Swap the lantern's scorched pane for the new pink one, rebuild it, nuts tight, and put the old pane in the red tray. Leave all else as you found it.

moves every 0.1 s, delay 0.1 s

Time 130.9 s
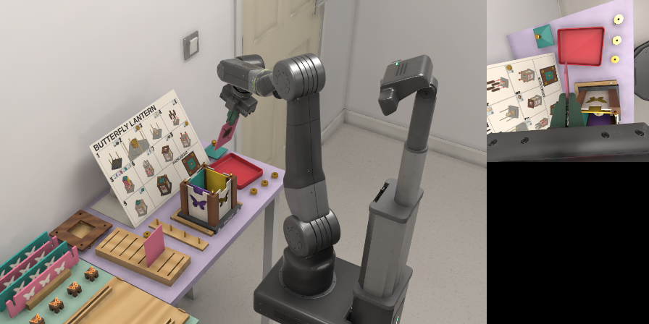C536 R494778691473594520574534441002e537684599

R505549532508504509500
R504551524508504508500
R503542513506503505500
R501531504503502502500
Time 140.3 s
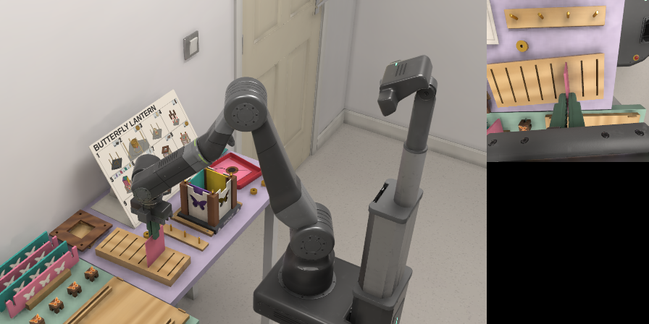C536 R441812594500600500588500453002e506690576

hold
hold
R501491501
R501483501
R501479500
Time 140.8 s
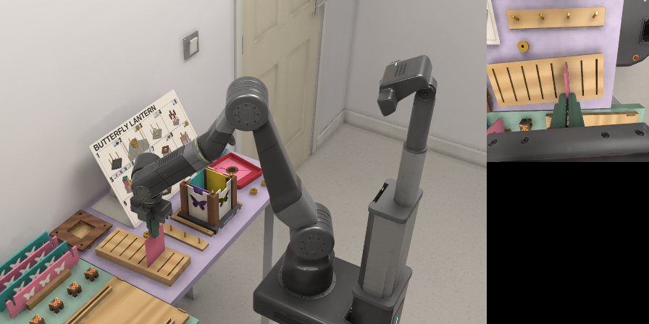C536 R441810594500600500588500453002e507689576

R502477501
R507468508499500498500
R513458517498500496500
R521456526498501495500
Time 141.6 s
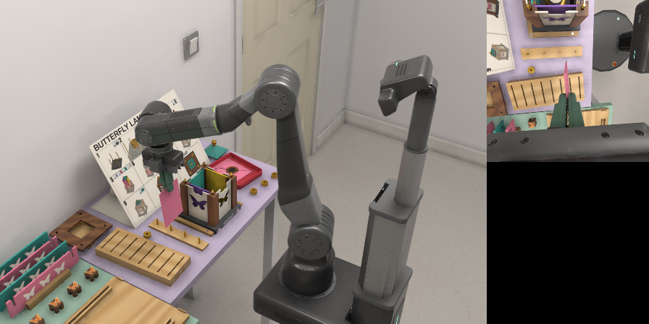C536 R453779611511599494587488452002e524684580

R533471544498501494500
R533475545497501494500
R533479547497501493500
R535488549498501493500
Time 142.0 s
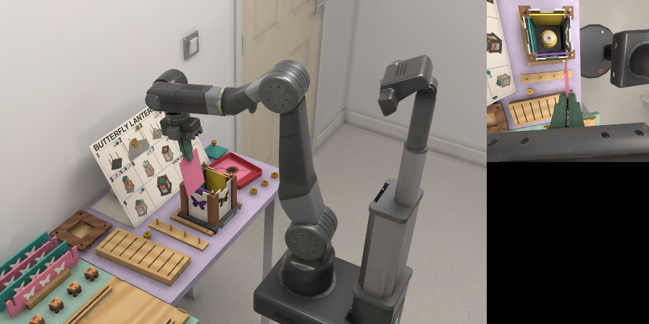C536 R467767631519598490585479451002e528683585

R534499547498501494500
R526517536498501495500
R517530524499501496500
R509529511
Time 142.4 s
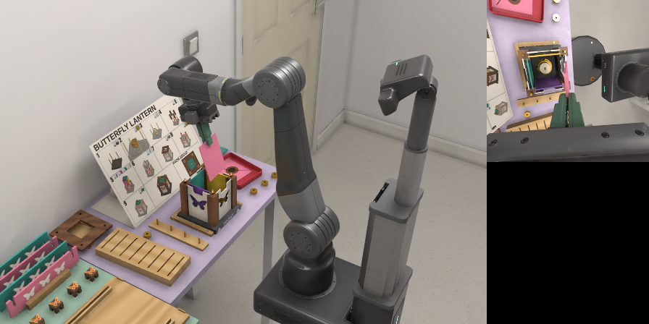C536 R479770649526595486582470450002e525684593

R503520503
R501510499
hold
hold
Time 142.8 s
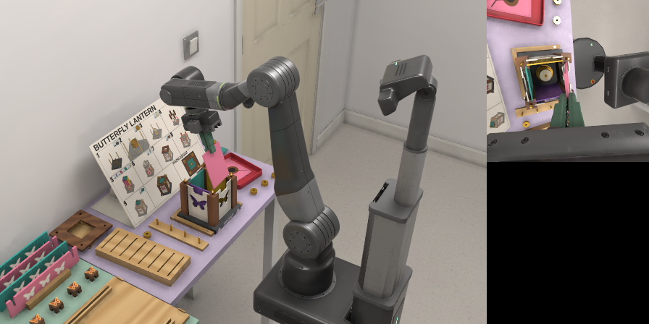C536 R480778651527595486581469450002e522686596

hold
hold
hold
R500499499
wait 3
R501503499
R501506498
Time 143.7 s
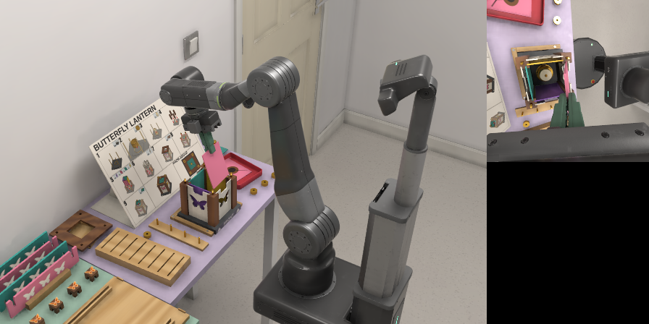C536 R480778651527595486581470450002e522686596

R501506499499500499500
R501504499
R501503499500500500500
hold
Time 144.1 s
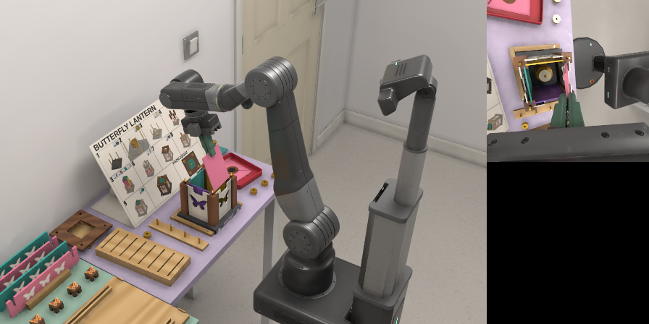C536 R480780650528595485581468451002e521686597

R500501497
R499501496
R500501498499501501500
R501502501
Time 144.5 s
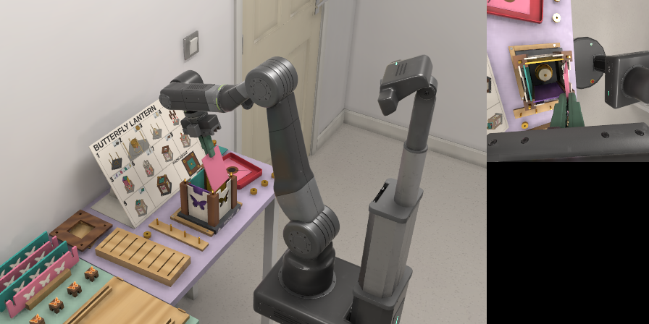C536 R480780650528595485581469450002e521686597

R499502502499501501500
R498501503500500502500
R503500499503500506500
R508497495506500510500
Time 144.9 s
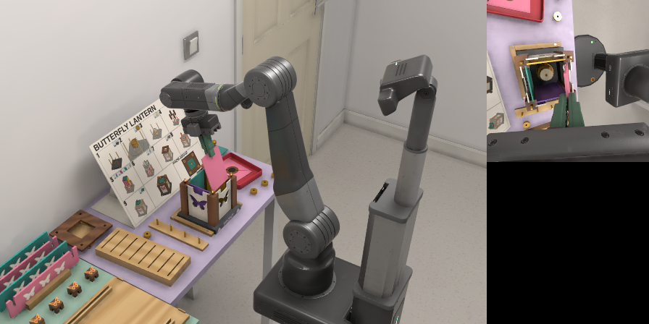C536 R480781651526595484581470450002e520687598

R511497493508500512500
R512498493508500512500
R513500492508500512500
R513501492507500511500
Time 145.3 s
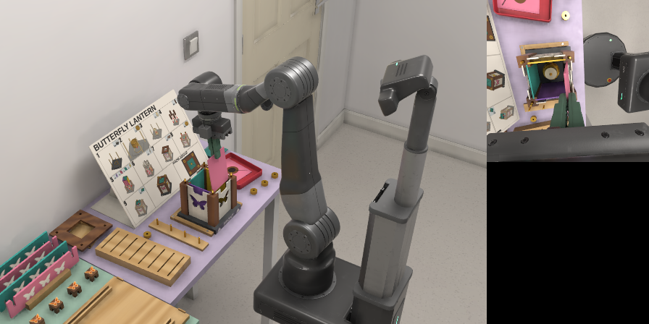C536 R484780648508600495585490448002e532683589

R509500495504500506500
hold
R500500499
hold
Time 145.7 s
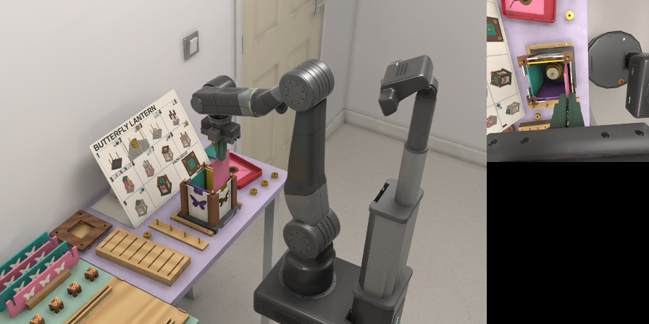C536 R487781646500600500585500448002e541681583

R500502499
R501512499
R501522500
R500528500
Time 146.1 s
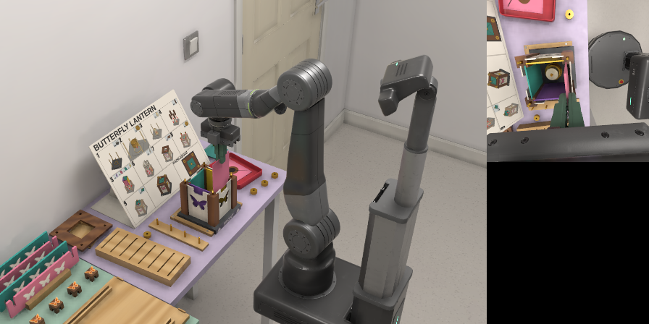C536 R487784646500600500585500448002e540681584

R500531499
R500532499
R501531500
R501529500
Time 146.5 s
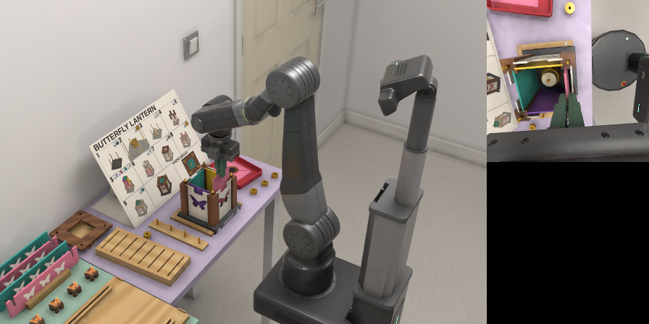C536 R487798646501600499585499448002e533682589

R500525499
R500519499
R501512500
R501505500
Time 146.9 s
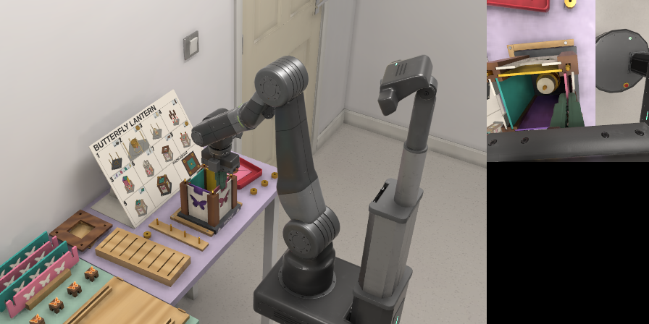C536 R487809646501600499585499448002e527684594

R501501499
hold
hold
R500500499500500500511
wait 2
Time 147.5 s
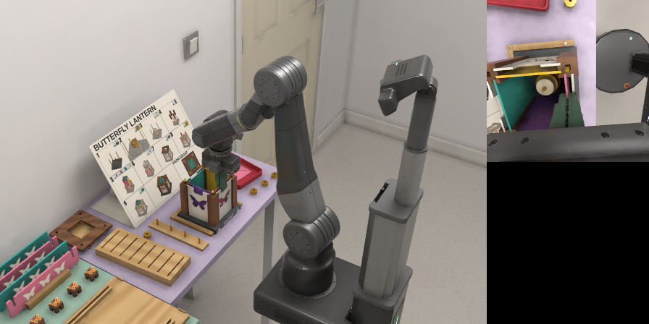C536 R487809646500600500585500448002e526685595

hold
hold
hold
R501498500500500500539
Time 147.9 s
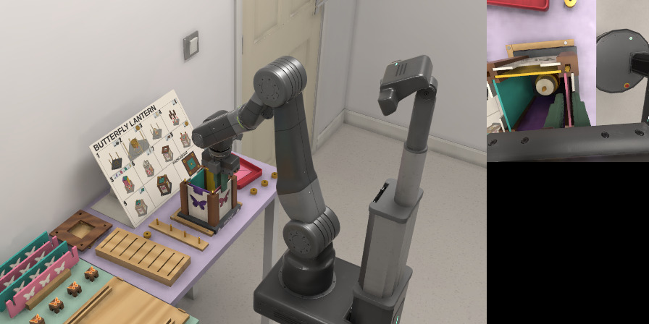C536 R487809646500600500585500448013e526685595

R501487500
R498475499
R485470495
R469471491
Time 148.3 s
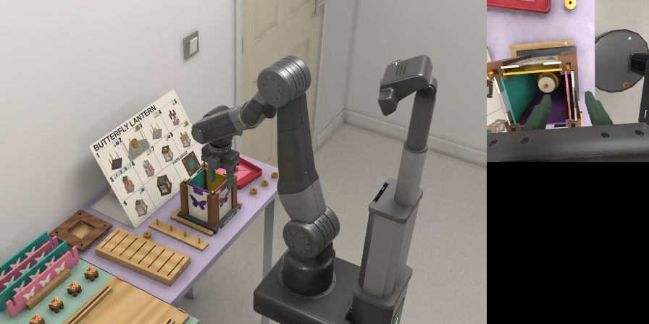C536 R487804646500600500585500448052e529683592

R456479489
R448488487
R444495486
R443498486
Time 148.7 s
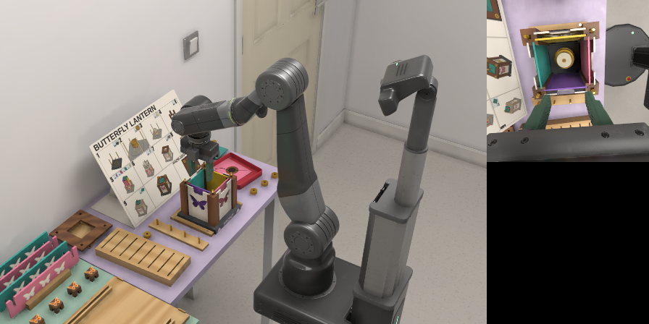C536 R469794641501600500585499448052e525684590

R444502485
R444505485
R445508486
R445511486
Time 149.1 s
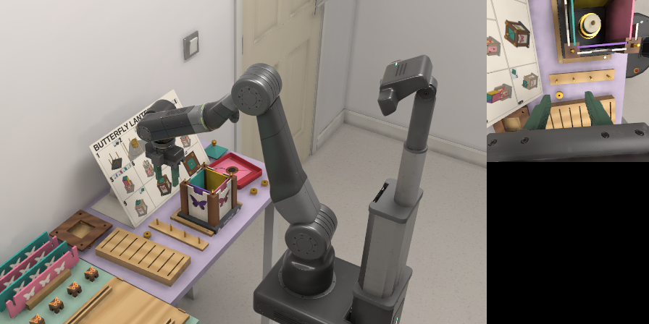C536 R447795636501600500585499448052e510689591

R446513486
R446516486
R447519487
R450523488
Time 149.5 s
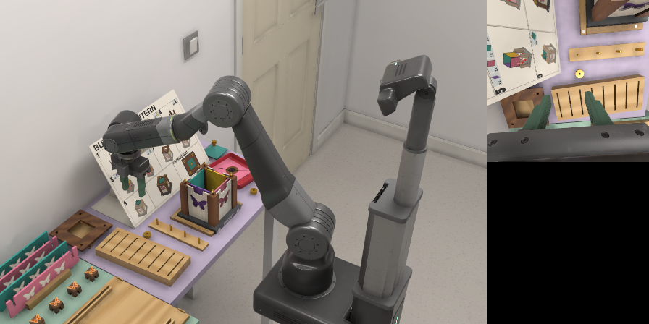C536 R419801628501600500585499448052e492699591

R452528488
R456533489
R463540491
R472544493
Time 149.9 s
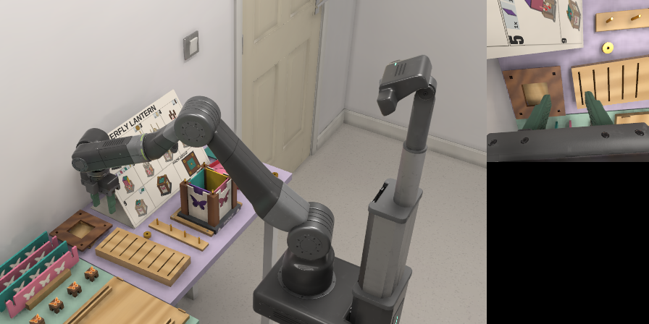C536 R398813622501600500585499448052e474713591

R484537496
R493526499
R499513500
hold
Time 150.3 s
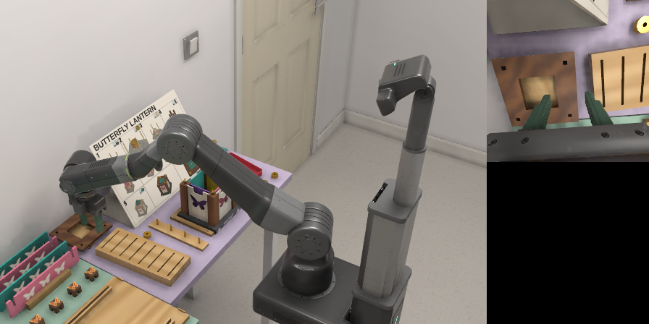C536 R389829620501600500585499448052e464725590

hold
hold
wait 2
R502499501
hold
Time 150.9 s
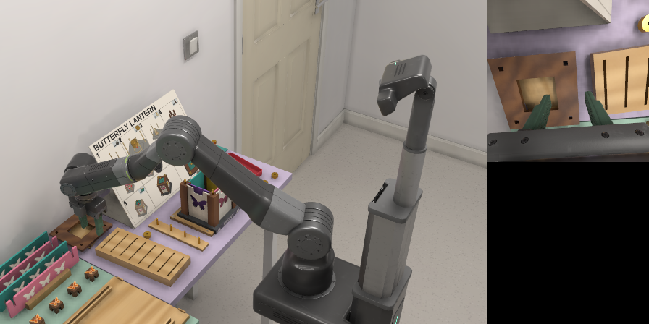C536 R389830620500600500585499448052e464726590

hold
R501499501
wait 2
R501507500
R501514500
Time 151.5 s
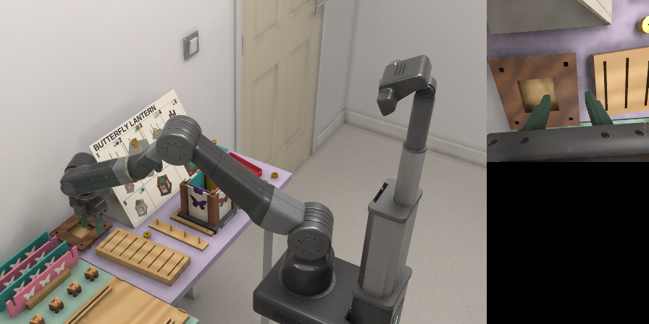C536 R389830620500600500585499448052e464726591

R500516500
R500514500500501501500
R501508499
hold
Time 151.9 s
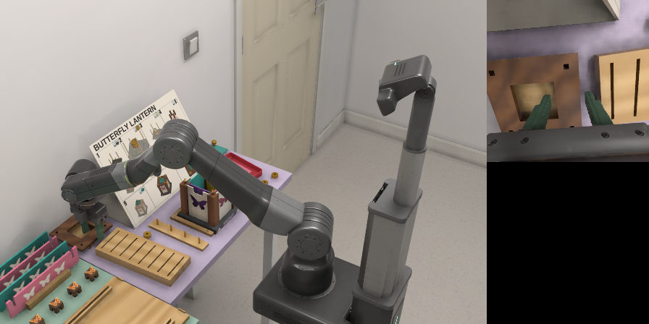C536 R389837620500600500585500447052e462729591

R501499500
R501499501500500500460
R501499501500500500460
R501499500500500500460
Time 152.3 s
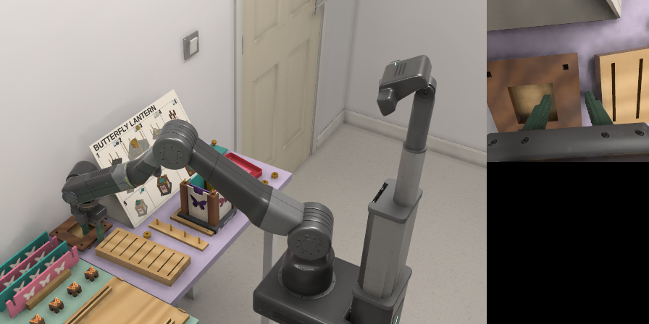C536 R389838620500600500585500447048e461729591

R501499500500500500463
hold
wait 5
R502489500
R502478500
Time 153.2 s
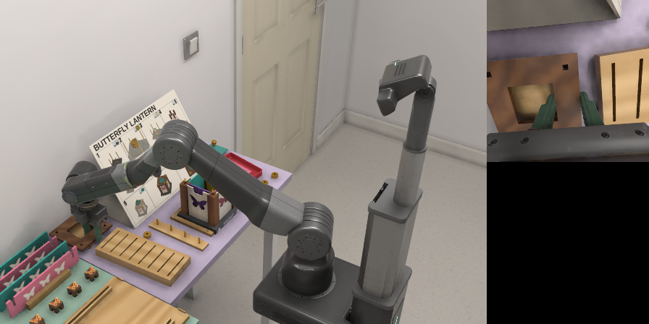C536 R389838620500600500585500447036e461729591

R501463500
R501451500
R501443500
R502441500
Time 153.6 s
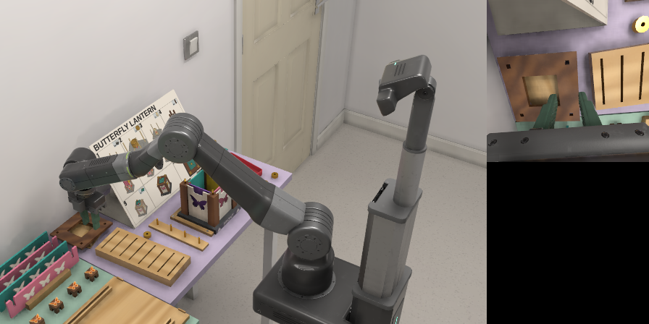C536 R389823620500600500585500447021e466722590

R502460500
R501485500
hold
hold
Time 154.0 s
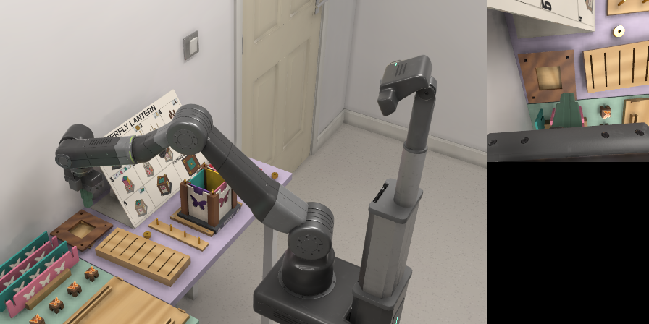C536 R389806620500600500585500447000e471716589

hold
R502512500500500500540
R503527499500500500540
R502541499500501500540
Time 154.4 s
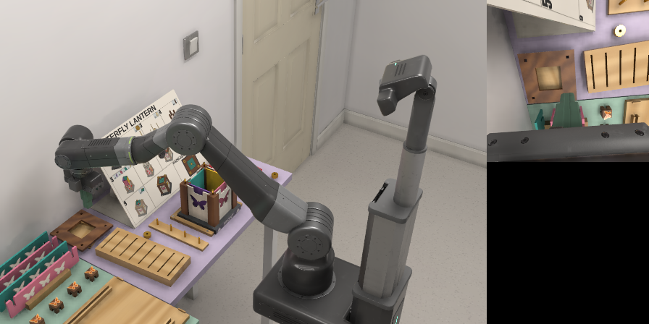C536 R389808620500600500585500447000e470717589

R501545500500501501540
R502539500500500500538
R502527500
R502513500
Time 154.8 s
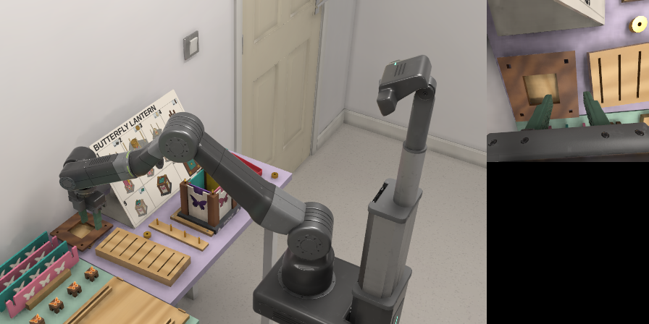C536 R389827620500600500584499446053e465724590

hold
R501499500
hold
hold
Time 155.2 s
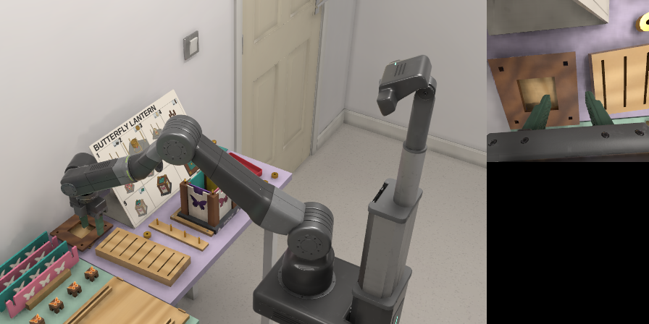C536 R389830620500600500584500446053e464725590

hold
R501506501500501501500
R501514501
R500516500
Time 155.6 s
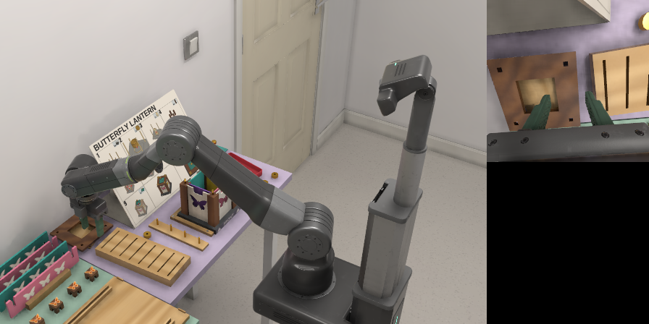C536 R389832620500600500584500446053e464726590

R500514500
R501508500
hold
hold
